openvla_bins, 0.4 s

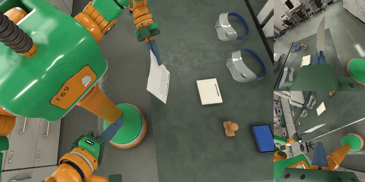R -50 89 447, 40 -37 84, -21 85 48, 0. L 80 -108 623, 35 92 18, -88 25 41, 2. Camera 1610, -13 -35 -93

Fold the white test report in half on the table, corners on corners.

132 138 153 128 128 128 1 132 138 154 128 128 128 0
